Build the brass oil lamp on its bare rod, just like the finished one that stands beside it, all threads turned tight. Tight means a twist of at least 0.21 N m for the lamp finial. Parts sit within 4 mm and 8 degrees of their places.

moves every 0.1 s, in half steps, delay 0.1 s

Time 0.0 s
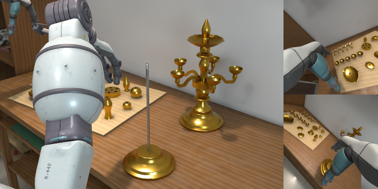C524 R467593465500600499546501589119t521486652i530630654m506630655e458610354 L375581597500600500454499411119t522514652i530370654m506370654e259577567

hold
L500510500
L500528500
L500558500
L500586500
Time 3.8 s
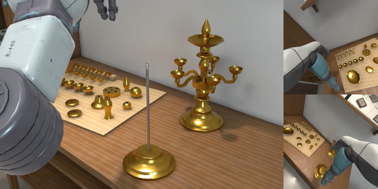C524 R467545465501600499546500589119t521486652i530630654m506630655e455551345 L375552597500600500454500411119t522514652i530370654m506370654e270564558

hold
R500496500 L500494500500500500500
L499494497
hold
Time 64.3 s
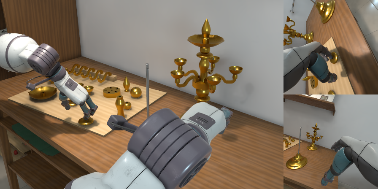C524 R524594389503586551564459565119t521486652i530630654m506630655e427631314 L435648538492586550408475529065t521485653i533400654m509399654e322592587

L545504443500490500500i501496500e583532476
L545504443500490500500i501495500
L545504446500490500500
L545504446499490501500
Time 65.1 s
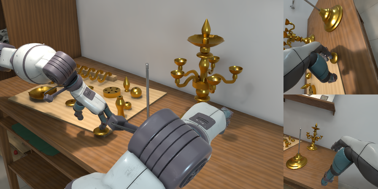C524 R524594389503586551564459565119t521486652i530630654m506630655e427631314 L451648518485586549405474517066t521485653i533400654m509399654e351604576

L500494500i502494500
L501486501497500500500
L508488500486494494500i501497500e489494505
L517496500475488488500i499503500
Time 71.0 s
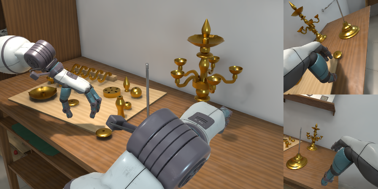C524 R524594389503586551564459565119t521486652i530630654m506630655e426631314 L440643522503600500400503500065t521484653i534399654m509399654e314601583

L574504468501490501500e591540477
L594504477500488500500
L591510485500490500500
L567530492500492500500
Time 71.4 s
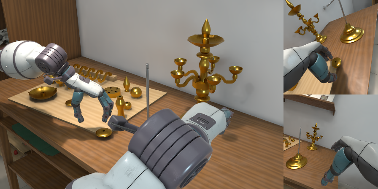C524 R524594389503586551564460565119t521486652i530630654m506630655e427631314 L455644516502600500400502492065t522484653i534399654m509399654e330608579

L538546497
L516546499
L503532500
L497516500
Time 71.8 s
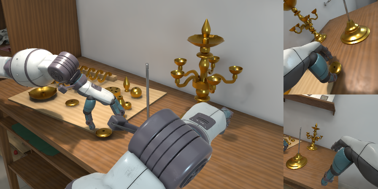C524 R524594389503586551564459565119t521486652i530630654m506630655e426631314 L462652515502600500401502490065t522484653i534399654m509399654e338614574

hold
hold
hold
L501510499500496500500t500498500i500501500
L502520496500494500500t500494500i500502500m500502500
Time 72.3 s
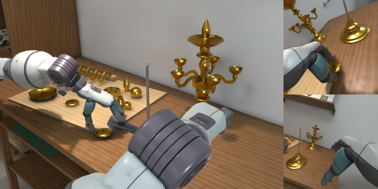C524 R524594389503586551564459565119t521486652i530630654m506630655e426631314 L462653515502600500401502490065t522484653i534399654m509399654e337615573

L503526494t500499500m500501500
L501520499501498499500t500498500m500501500e499504499
L500514500t500501500m500501500
hold
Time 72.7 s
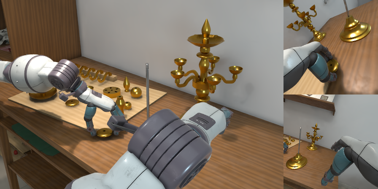C524 R524594389503586551564459565119t521486652i530630654m506630655e426631314 L462658515503600501401503487061t521482653i534401654m509400654e337617572

hold
Lt500499500i500502500m500502500
Lt500495500i500505500m500505500
hold
Li500505500m500505500
Lt500501500i500500501m500505500
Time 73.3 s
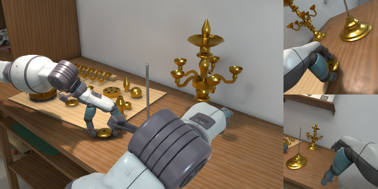C524 R524594389503586551564459565119t521486652i530630654m506630655e427631314 L462658515503600501401503487055t521480653i534405654m509405654e337617572

Lt500498500i500501500m500501500
Lt500496500
Lt500494500i500503500m500501500
Li500503500
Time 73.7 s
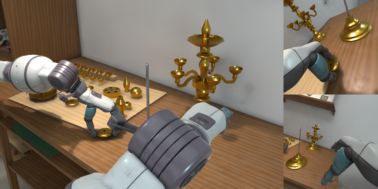C524 R524594389503586551564459565119t521486652i530630654m506630655e427631314 L462658515503600501401503487053t521480653i534405655m509407654e337617572

hold
Lt500495499i499505499m500502499
L500498500
L501494501
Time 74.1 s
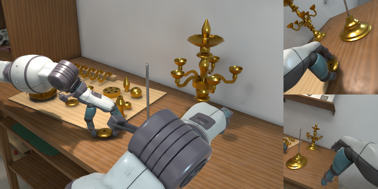C524 R524594389503586551564459565119t521486652i530630654m506630655e427631314 L462658515503600501401503487051t521478653i534406655m509409654e337617572

L501482501t501495500m500501500
L501472504
L502472517
L506478533
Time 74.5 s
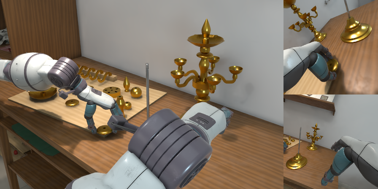C524 R524594389503586551564459565119t521486652i530630654m506630655e427631314 L462654515503600501401503487051t521479653i534406655m509409654e337616573

L509486544
L508492545
L506496544
L506496536
